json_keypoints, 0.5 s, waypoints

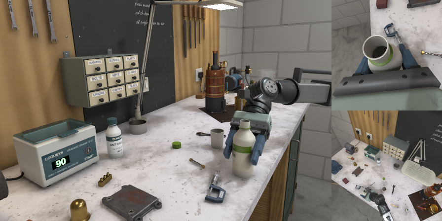R 436 795 962, 0 79 -61, 100 -1 0, 59. Camera 255 1354 1244, 57 -78 -27, -81 -58 -4
{"arm": {"points": [435.5, 700.6, 1035.9, 396.3, 795.4, 962.2, 475.5, 795.0, 962.0]}}

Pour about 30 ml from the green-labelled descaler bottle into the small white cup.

{"arm": {"points": [439.8, 692.2, 1077.5, 406.9, 785.2, 999.7, 481.3, 782.8, 1001.0]}}
